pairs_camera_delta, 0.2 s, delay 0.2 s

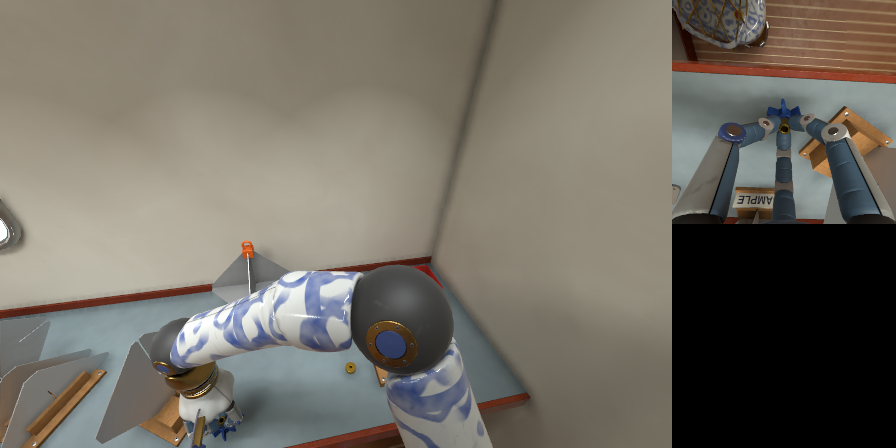R -227 388 507, 0 84 54, -96 -15 24, 9, tips 0 -13 147, 12 7 147, -9 5 147. Base. Camera 669, 0 -84 -54

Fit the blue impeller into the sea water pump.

position x=+2 y=-24 z=-14 rotation rx=+0.0 ry=-3.3 rz=-2.2 grip=-9 thumb thumb_x=+0 thumb_y=+4 thumb_z=-2 index index_x=-6 index_y=-4 index_z=-3 middle middle_x=+5 middle_y=-1 middle_z=-2
